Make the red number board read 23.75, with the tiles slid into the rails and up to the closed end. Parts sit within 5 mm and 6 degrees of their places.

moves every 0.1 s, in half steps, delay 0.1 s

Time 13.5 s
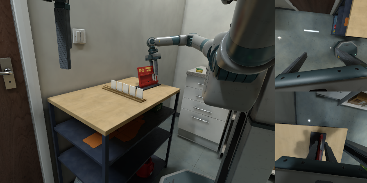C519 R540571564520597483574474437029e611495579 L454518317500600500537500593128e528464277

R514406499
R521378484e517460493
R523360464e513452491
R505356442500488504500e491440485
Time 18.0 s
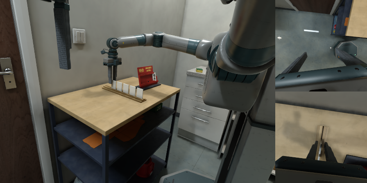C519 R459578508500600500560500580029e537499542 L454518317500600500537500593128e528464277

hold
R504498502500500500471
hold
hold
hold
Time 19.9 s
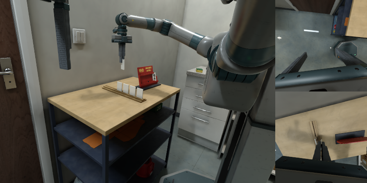C519 R477539512504600496587499550004e552476550 L454518317500600500537500593128e528464277

R659480563497566486500
R657498571497566486500e631502571
R654512579497564484500
R650524584499564484500
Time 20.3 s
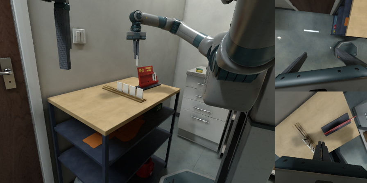C519 R502534522508599493599493515004e573474563 L454518317500600500537500593128e528464277

R643534590501564482500
R637542597501564482500e628544549
R628550603501564482500e625550540
R622556606503564482500e622556534
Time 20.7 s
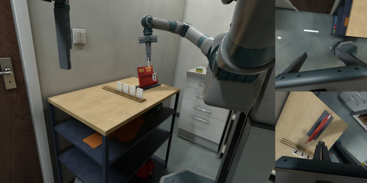C519 R524538536513598488597485479004e596479573 L454518317500600500537500593128e528464277

R614562610503560482500e610556525
R603566611505554484500
R590570608505542486500
R573570594505528490500
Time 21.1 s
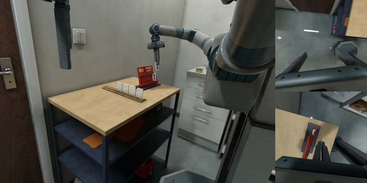C519 R543548554518597484582476448004e615488578 L454518317500600500537500593128e528464277

R556564573502516494500
R536554545
R522542522
R511528507
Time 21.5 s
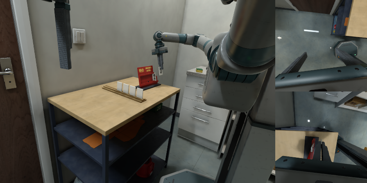C519 R553559568520597483573474437004e625496579 L454518317500600500537500593128e528464277

R506516500
hold
hold
hold
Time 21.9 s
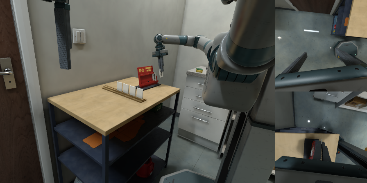C519 R554563569520597483573474437004e626498579 L454518317500600500537500593128e528464277

hold
hold
hold
R500498498
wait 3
R495510508
R487520517
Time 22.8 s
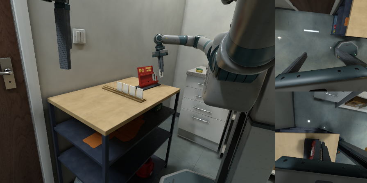C519 R554563568520597483573474437004e626498579 L454518317500600500537500593128e528464277

R480530524
R478532526
R480530522
R483524517e476494500
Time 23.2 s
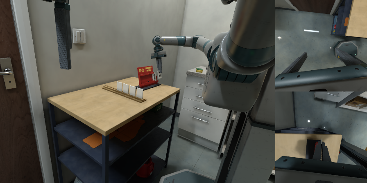C519 R551568572520596483573474437004e622498580 L454518317500600500537500593128e528464277

R486516505
R484508495
R483504487
R484502481
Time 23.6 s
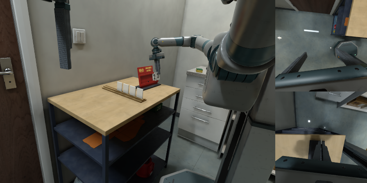C519 R548571573520597483573474437004e619497579 L454518317500600500537500593128e528464277

R480500476
R476498472
R475498468
R475498468
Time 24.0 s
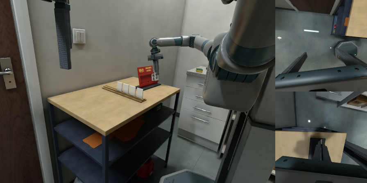C519 R545571570520597483573474437004e616496579 L454518317500600500537500593128e528464277

R476498470
R480498474
hold
R495498492
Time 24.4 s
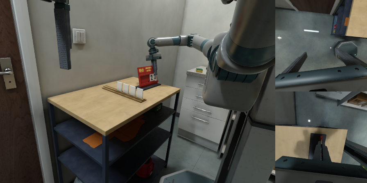C519 R541571565520597483573474437004e612496579 L454518317500600500537500593128e528464277

hold
hold
hold
R502498500500500500525
hold
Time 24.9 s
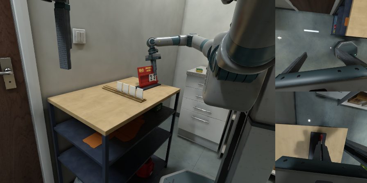C519 R540571564520597483573474437004e611495579 L454518317500600500537500593128e528464277

hold
hold
hold
R502482504
R499462510
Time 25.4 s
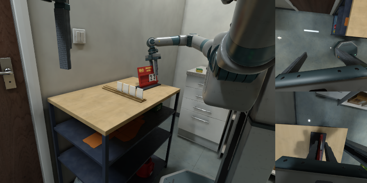C519 R540571564520597483573474437029e611495579 L454518317500600500537500593128e528464277

R505430506500496502500e504476496
R516402495500492502500e516468495
R524376478498478506500e525462494
R523360458497462512500e523458492
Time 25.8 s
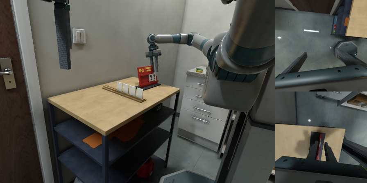C519 R540562565519597483574474438029e612492579 L454518317500600500537500593128e528464277

R505360434497448514500e501450488
R481370416497438516500e471442484
R446400399497432516500e437442481
R415434389497430516500e406442474
